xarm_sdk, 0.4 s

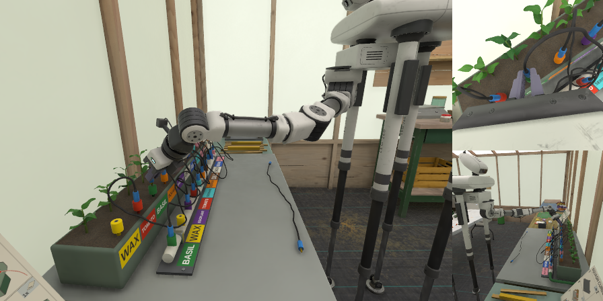R 895 403 170, 65 -32 -70, -44 -90 0, 12. Base. Camera 630 975 413, 9 -96 -28, -100 -8 -2
arm.set_servo_cartesian([894.6, 403.2, 170.2, 179.8, -46.0, -25.8])
arm.set_gripper_position(96)
base.move(0.0, 0.0, 0.0)

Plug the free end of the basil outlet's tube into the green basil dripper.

arm.set_servo_cartesian([894.8, 402.9, 158.0, 179.8, -45.6, -25.8])
arm.set_gripper_position(3)
